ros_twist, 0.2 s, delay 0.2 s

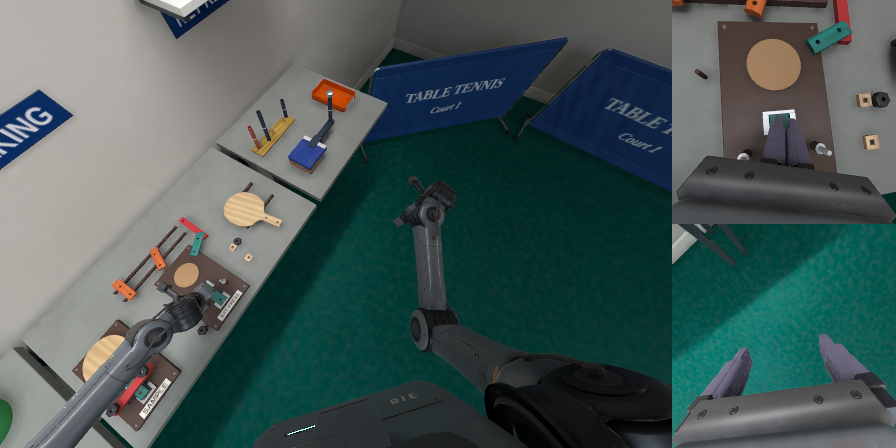R 473 -355 95, 17 9 -98, 37 -93 -2, 94. L 394 416 58, 44 22 -87, 50 -86 3, 6. Base. Camera 214 -14 864, 35 -9 -93, -24 -97 0

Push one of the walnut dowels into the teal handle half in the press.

right_twist: {linear: {x: 0.000, y: 0.000, z: 0.000}, angular: {x: 0.00, y: 0.00, z: 0.00}}
right_gripper: {position: 0.094}
left_twist: {linear: {x: 0.001, y: 0.001, z: -0.021}, angular: {x: 0.00, y: 0.00, z: 0.00}}
left_gripper: {position: 0.000}
cmd_vel: {linear: {x: 0.000, y: 0.000}, angular: {z: 0.00}}
